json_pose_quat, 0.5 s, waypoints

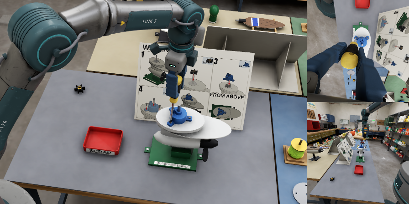R 603 -272 369, 0 -1 -100, 100 8 0, 31. Base. Camera -182 -582 1192, 61 30 -73, 47 -88 3
{"arm": {"position": [0.603, -0.272, 0.369], "rotation": [0.001, 0.677, 0.736, -0.003], "gripper": 0.031}, "base": [0.000, 0.000, 0.000]}

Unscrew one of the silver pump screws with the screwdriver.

{"arm": {"position": [0.597, -0.256, 0.365], "rotation": [-0.001, 0.167, 0.986, 0.000], "gripper": 0.000}}
